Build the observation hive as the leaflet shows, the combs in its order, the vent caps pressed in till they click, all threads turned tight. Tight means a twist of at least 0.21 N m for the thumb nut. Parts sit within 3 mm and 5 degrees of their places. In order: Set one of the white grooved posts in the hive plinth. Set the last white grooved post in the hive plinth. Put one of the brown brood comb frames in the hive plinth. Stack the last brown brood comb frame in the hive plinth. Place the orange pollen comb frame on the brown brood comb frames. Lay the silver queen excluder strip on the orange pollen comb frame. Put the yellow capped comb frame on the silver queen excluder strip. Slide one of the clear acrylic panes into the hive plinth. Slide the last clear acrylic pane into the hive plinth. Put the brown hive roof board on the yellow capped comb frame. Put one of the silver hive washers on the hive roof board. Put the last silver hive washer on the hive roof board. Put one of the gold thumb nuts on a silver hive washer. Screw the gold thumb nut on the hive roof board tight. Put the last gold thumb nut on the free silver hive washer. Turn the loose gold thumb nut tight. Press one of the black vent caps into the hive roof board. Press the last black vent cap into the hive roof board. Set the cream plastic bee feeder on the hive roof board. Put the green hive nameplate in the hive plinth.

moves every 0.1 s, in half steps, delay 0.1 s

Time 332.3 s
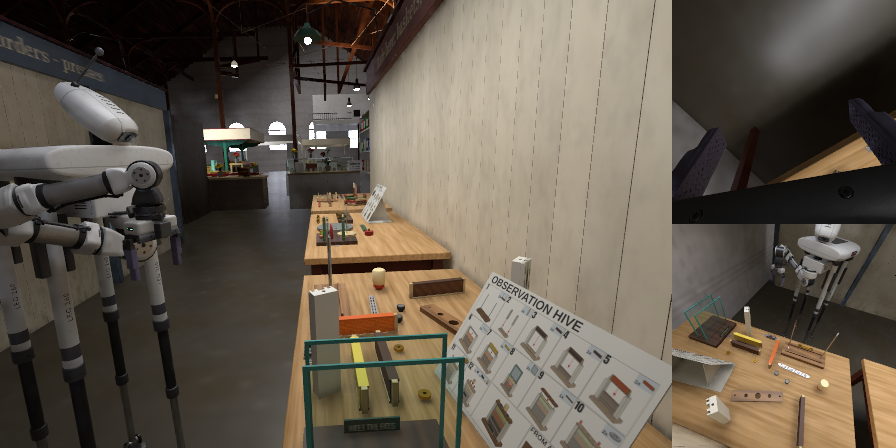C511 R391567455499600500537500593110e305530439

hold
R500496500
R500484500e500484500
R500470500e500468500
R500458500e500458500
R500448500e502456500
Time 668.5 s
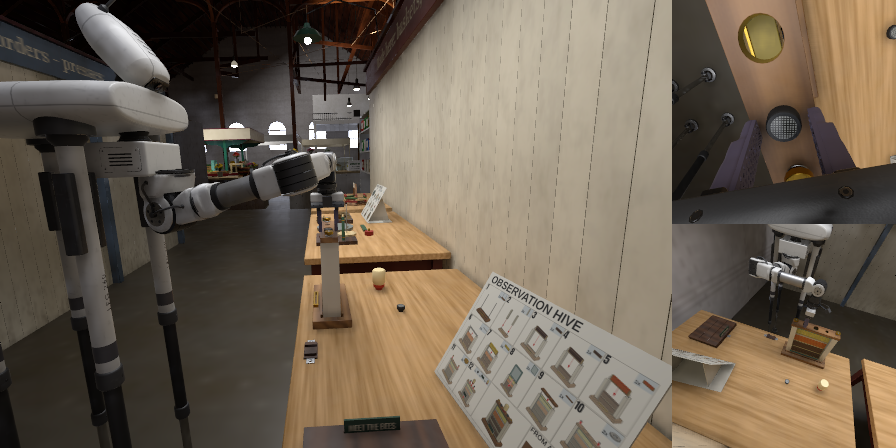C511 R494564543500600499600500503043e478510454

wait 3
R500482500
R500460500
R500440500
R500430498
R500430500
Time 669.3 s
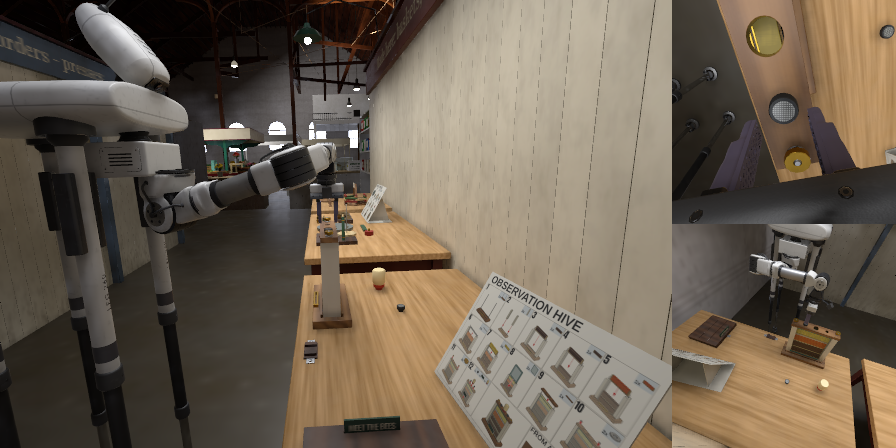C511 R494552543500600500600500503043e477505455

R500440500500502500500
R500456500
R500470500
R500486500
R500496500
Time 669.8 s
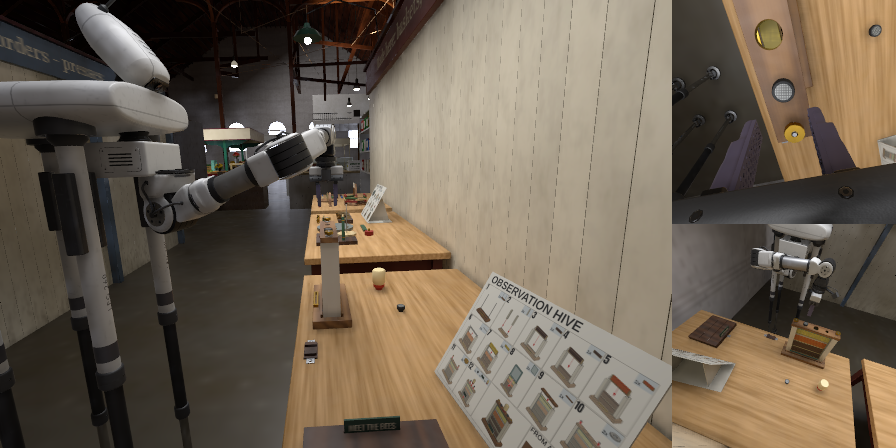C511 R493541543500600500600500502043e475500456

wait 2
B503501500
R500500500 B512503500
B526506500
B539509500
B549512500
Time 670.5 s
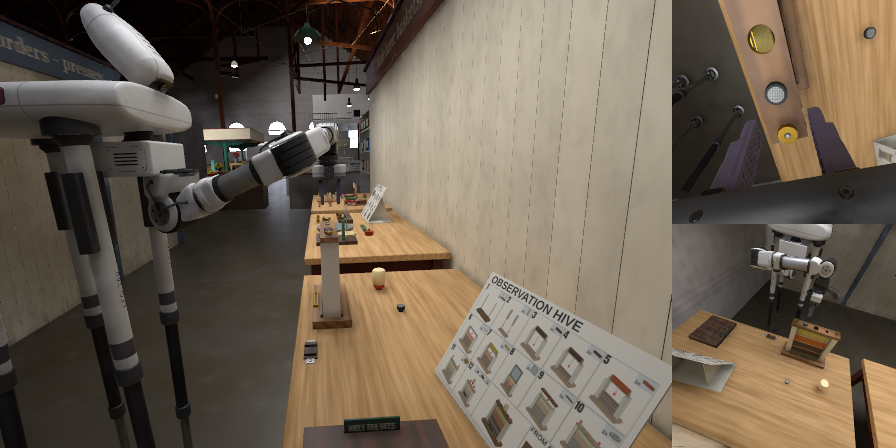C511 R500540545500600500600500502043e485500459

B556514500
B560514499
B560514499
B557514500
B551512500
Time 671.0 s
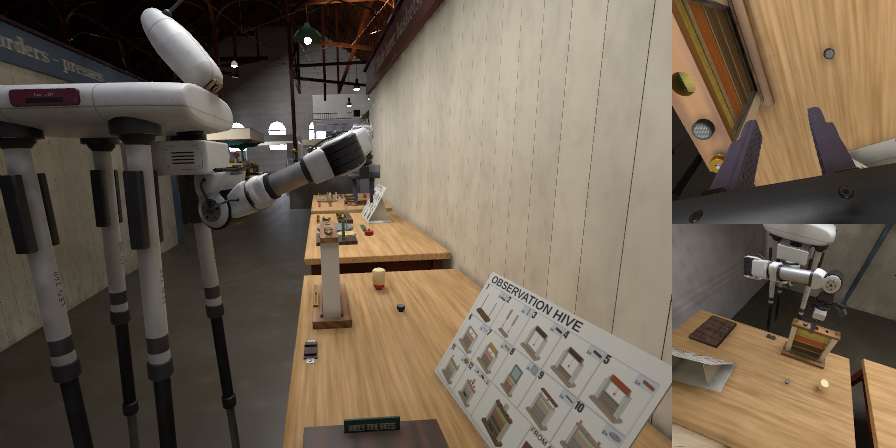C511 R529541552500600500600500502043e510500466

B542510500
B530507500
B517504500
hold
hold
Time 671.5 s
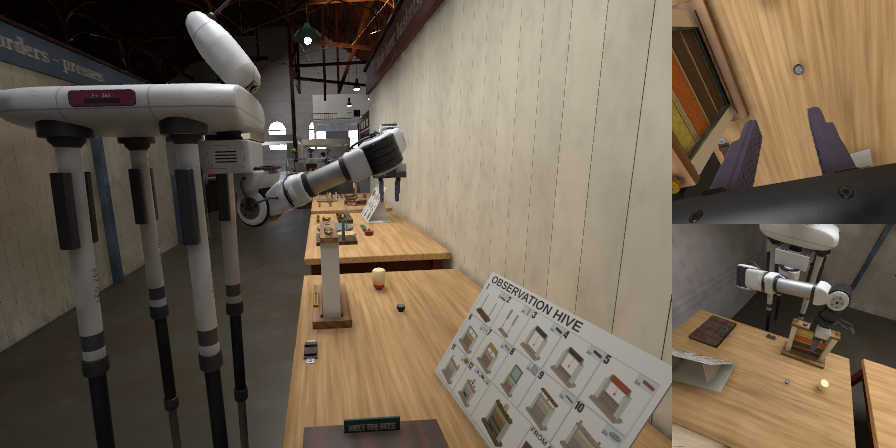C511 R549541558500600500600500502043e530500471

hold
hold
hold
hold
hold
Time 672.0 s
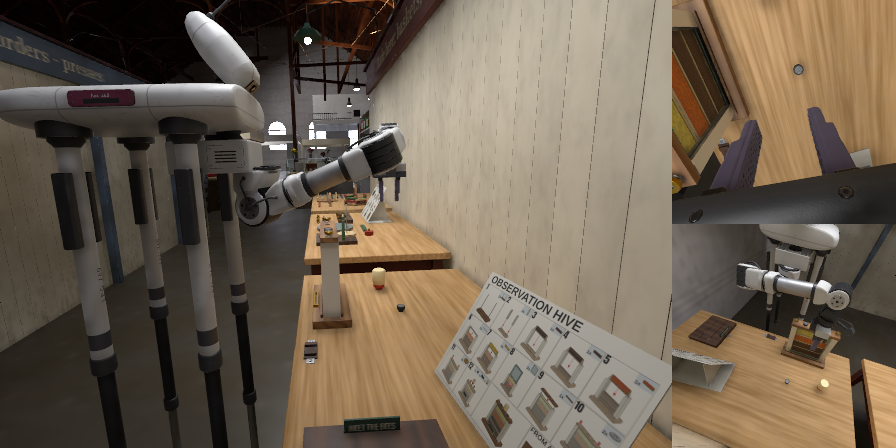C511 R548541558500600500600500502043e530500471

R506520490500500500503
R515542481500500500507
R525566469500498500500
R529586461500498500511
R530602459500498500500
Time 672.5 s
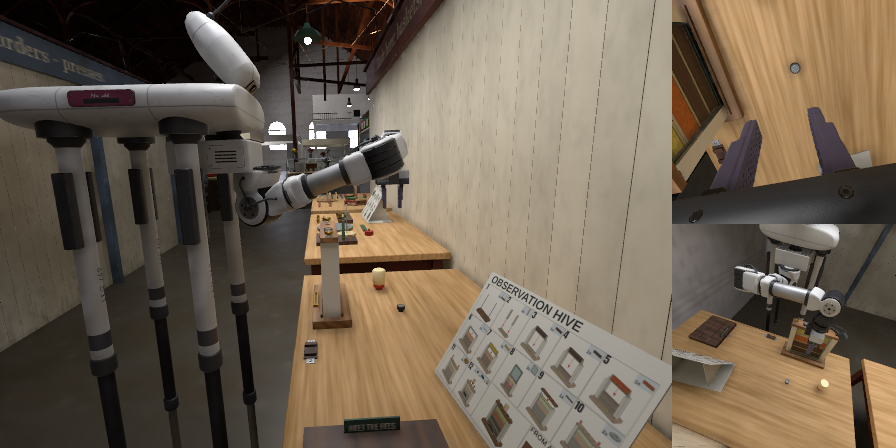C511 R551549554500600500600500503043e530504467

R527612465502498500513
R519618477
R511622486
R504622494
R500624498
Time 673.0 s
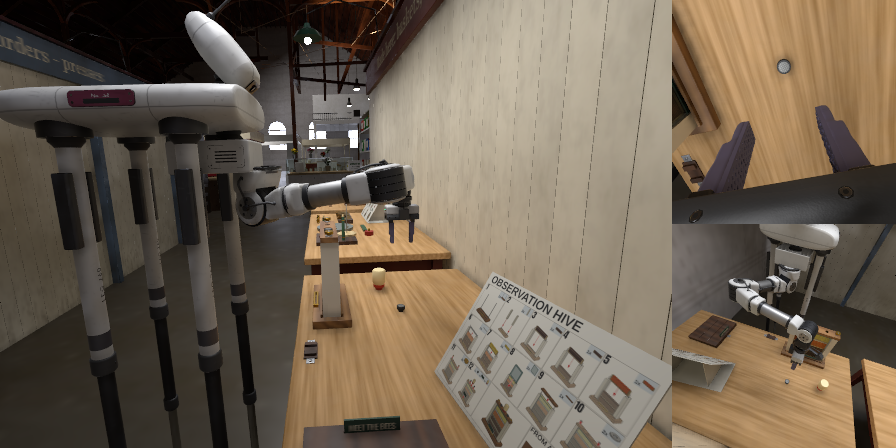C511 R557583546500600500600500504056e532523459

R498624500
R498622500
R500616500
R500608500e502562512
R500594500e500554510
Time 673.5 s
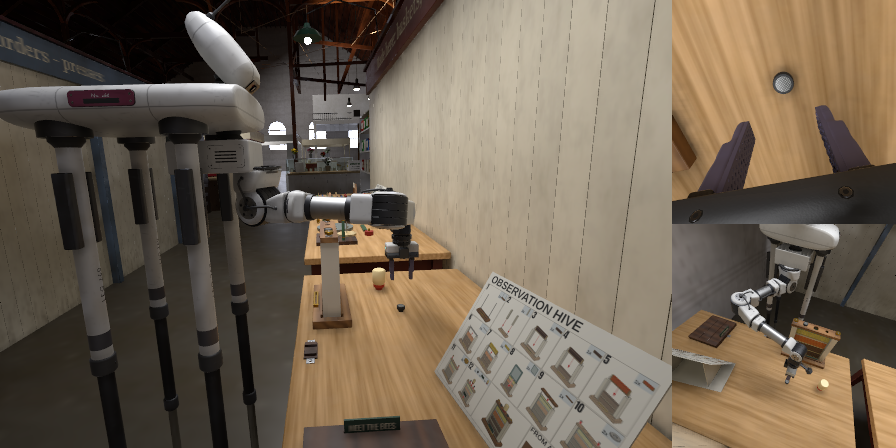C511 R557616546500600500600500503056e533539461

R500576500e500542512
R498554500500498498500e500528510
R498536498e498518502
R500518498e500510504
Re500504502
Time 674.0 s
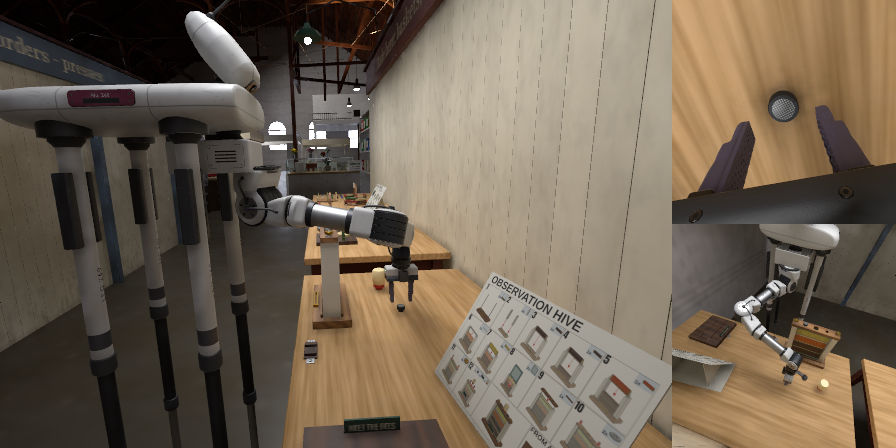C511 R557631546500600500600500504056e533546463

hold
hold
R500500500
R500504502
R500508504
R502510506
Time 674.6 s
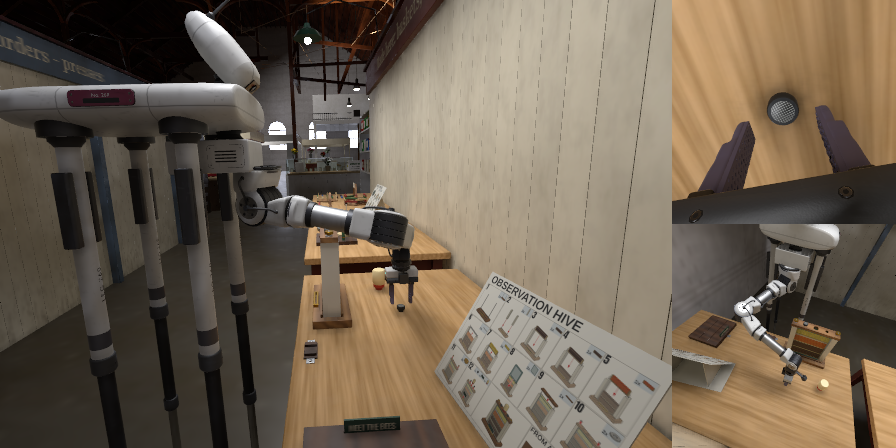C511 R557633546500600500600500504056e533547463

R502510506
R500510504
R500510502
R500510500
R500510500
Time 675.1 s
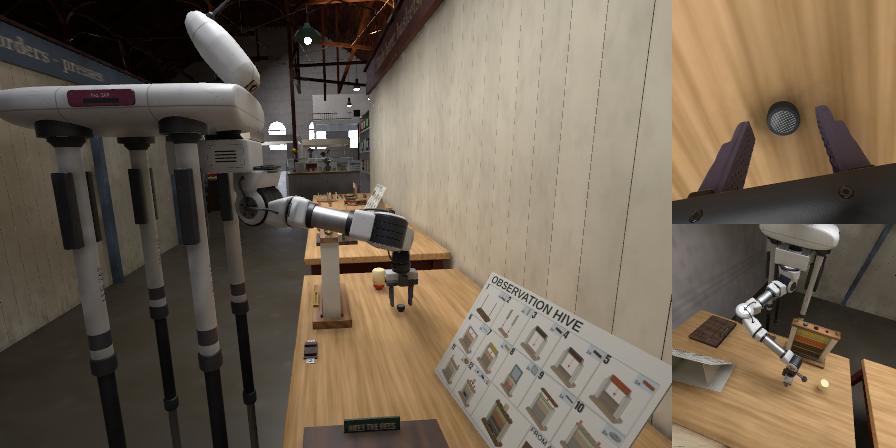C511 R558636547500600500600500504056e533549465

R500510500
R500510500
hold
R500502500
R500500500500500500460
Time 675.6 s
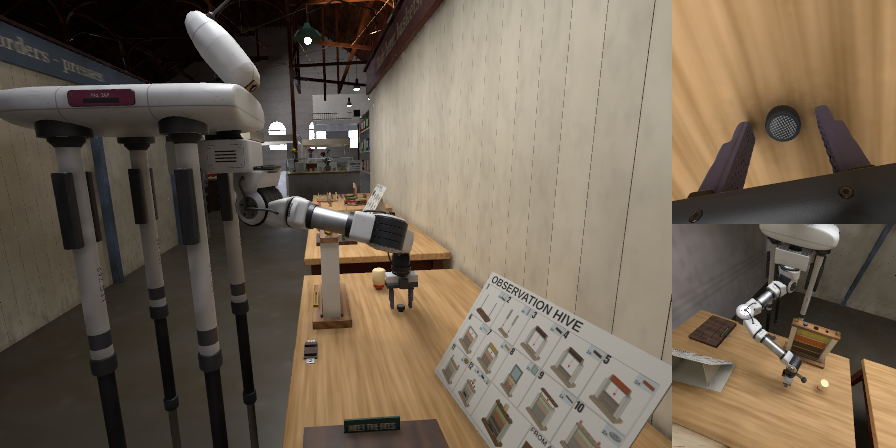C511 R558638547500600500600500504056e533550465

R500500500500500500460
R500500500500500500460
R500500500500500500460
R500500500500500500466
hold
hold
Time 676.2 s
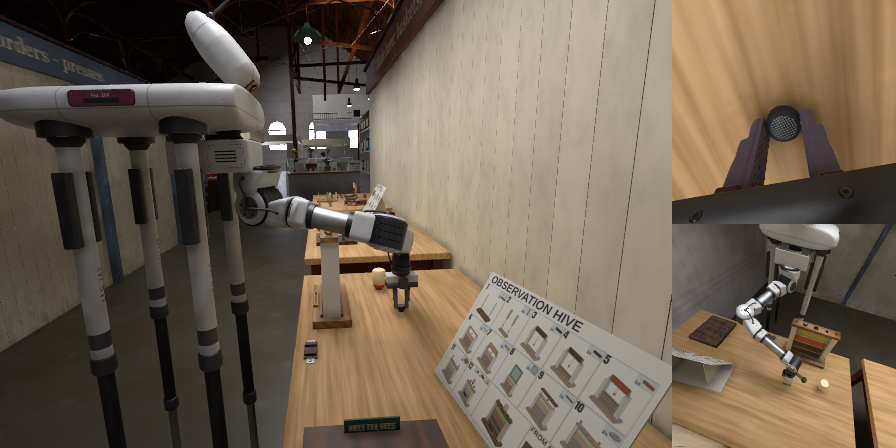C511 R558638547500600500600500504029e533550465

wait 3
R500478500
R500454500
R500426500
R500408500
R500398500
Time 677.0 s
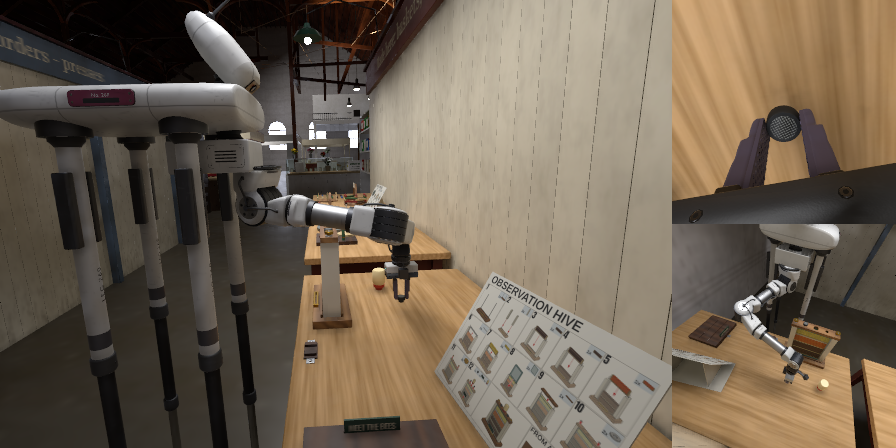C511 R558626547501600500600499504029e533545463

R498396502
R490396506
R478396511500500502500e498452496
R461398519500500504500e500458504
R447404524500500506500
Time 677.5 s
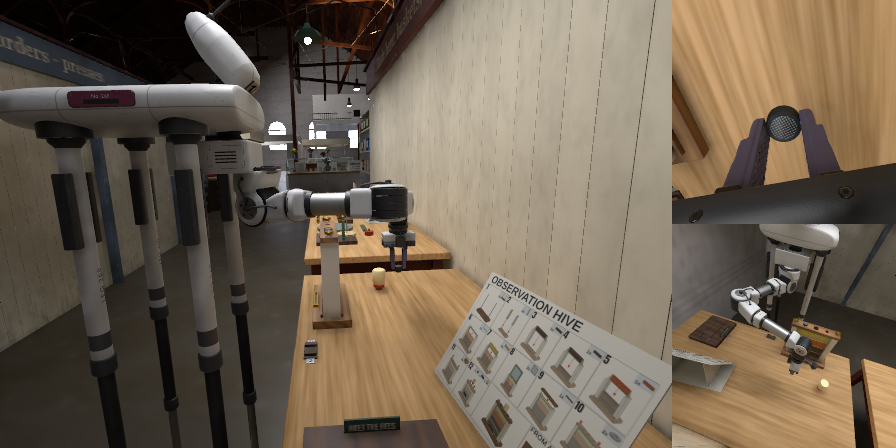C511 R554598549500600501600500504029e533530461

R431414531500500508500
R417424539500500510500
R408430543500500510500
R404434545500500510500
R404434545500500510500
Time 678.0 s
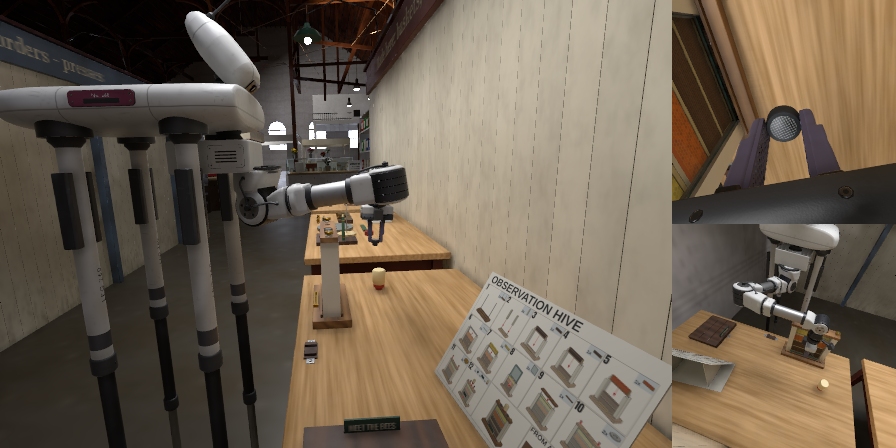C511 R530574559492600500600508504029e534517469

R402434544500500510500
R402436544500502510500
R404436545500500510500
R408438543500500510500
R415444539500500508500
